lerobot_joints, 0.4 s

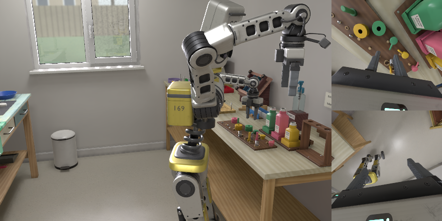R joints 8 137 17 96 141 -105 17, 302 -354 1331, 0 0 -100, 0 -100 0, 110. L joints 102 105 -109 113 -96 84 -112, 282 489 969, 1 0 -100, 86 -52 1, 36. Torso joints 474. Base. Camera 105 -1325 1534, -18 94 -28, 98 18 -1
{"right_j1.pos": 8.5, "right_j2.pos": 136.7, "right_j3.pos": 17.1, "right_j4.pos": 95.9, "right_j5.pos": 141.1, "right_j6.pos": -105.3, "right_j7.pos": 17.1, "right_grip.pos": 100, "left_j1.pos": 102.2, "left_j2.pos": 104.7, "left_j3.pos": -109.3, "left_j4.pos": 112.9, "left_j5.pos": -95.7, "left_j6.pos": 83.9, "left_j7.pos": -112.1, "left_grip.pos": 33, "t1.pos": 473.6, "forward.pos": 0.0, "left.pos": 0.0, "turn_left.pos": 0.0}

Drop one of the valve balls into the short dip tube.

{"right_j1.pos": 8.5, "right_j2.pos": 136.6, "right_j3.pos": 17.0, "right_j4.pos": 96.0, "right_j5.pos": 141.1, "right_j6.pos": -105.2, "right_j7.pos": 17.2, "right_grip.pos": 100, "left_j1.pos": 98.9, "left_j2.pos": 118.7, "left_j3.pos": -110.7, "left_j4.pos": 111.8, "left_j5.pos": -98.6, "left_j6.pos": 79.4, "left_j7.pos": -127.6, "left_grip.pos": 33, "t1.pos": 474.3, "forward.pos": 0.0, "left.pos": 0.0, "turn_left.pos": 0.0}
